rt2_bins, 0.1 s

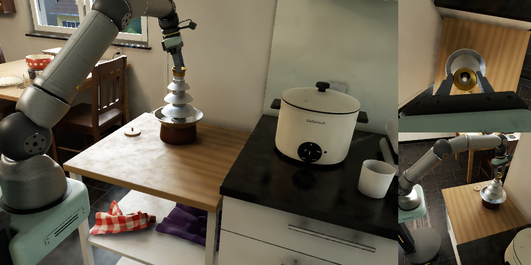R 685 -99 1129, 7 -25 -97, -97 -26 0, 55. Base. Camera -418 -610 1411, 85 32 -42, 37 -93 4

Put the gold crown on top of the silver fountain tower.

0 128 128 128 128 128 128 100 128 128 128
